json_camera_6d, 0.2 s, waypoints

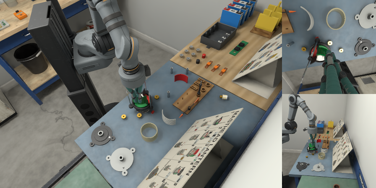R -14 25 861, 12 61 79, -19 79 -58, 7. Base. Camera 1667, -12 -61 -78
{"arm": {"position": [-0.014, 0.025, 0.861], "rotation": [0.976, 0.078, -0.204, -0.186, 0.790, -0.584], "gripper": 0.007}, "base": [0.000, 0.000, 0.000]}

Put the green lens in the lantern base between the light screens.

{"arm": {"position": [-0.010, 0.044, 0.890], "rotation": [0.973, 0.087, -0.213, -0.198, 0.789, -0.582], "gripper": 0.000}, "base": [0.000, 0.000, 0.000]}
